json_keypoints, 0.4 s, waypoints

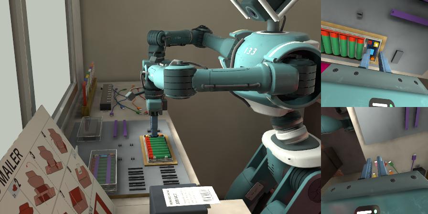R 369 -326 133, 0 0 -100, 100 -1 0, 16. L 403 -81 42, 0 0 -100, 0 -100 0, 24. Base. Camera 517 1170 485, -10 -96 -27, -99 11 0
{"right": {"points": [368.9, -325.7, 252.9, 351.0, -325.8, 132.9, 387.2, -326.0, 133.0]}, "left": {"points": [403.0, -81.8, 162.1, 403.5, -103.4, 42.0, 403.4, -59.3, 42.2]}, "base": [0.0, 0.0, 0.000]}

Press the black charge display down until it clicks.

{"right": {"points": [369.0, -326.0, 252.8, 351.0, -326.1, 132.8, 387.2, -326.3, 132.8]}, "left": {"points": [402.9, -89.5, 150.3, 403.3, -111.0, 30.2, 403.3, -66.8, 30.4]}}
